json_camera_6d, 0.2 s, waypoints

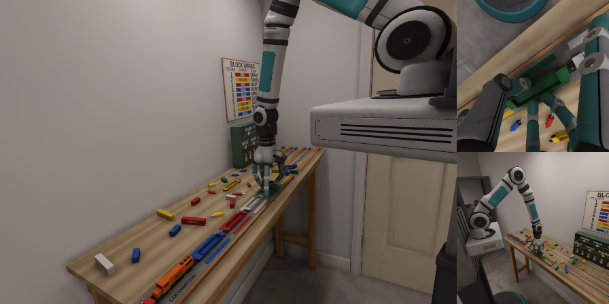R 152 118 862, 9 97 24, -84 -5 53, 22, tips 0 -18 147, 104 -34 137, 11 16 146, -11 16 147, -104 -34 136. Base. Camera 370, -9 -97 -24
{"arm": {"position": [0.152, 0.118, 0.862], "rotation": [-0.528, 0.249, -0.812, -0.844, -0.050, 0.534], "gripper": 0.022, "thumb": [0.000, -0.018, 0.147], "index": [0.104, -0.034, 0.137], "middle": [0.011, 0.016, 0.146], "ring": [-0.011, 0.016, 0.147], "little": [-0.104, -0.034, 0.136]}, "base": [0.000, 0.000, 0.000]}

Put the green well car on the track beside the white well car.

{"arm": {"position": [0.151, 0.121, 0.863], "rotation": [-0.527, 0.265, -0.808, -0.843, -0.039, 0.537], "gripper": 0.007, "thumb": [0.000, -0.014, 0.145], "index": [0.107, -0.035, 0.134], "middle": [0.011, 0.014, 0.145], "ring": [-0.011, 0.014, 0.146], "little": [-0.104, -0.033, 0.136]}, "base": [0.000, 0.000, 0.000]}
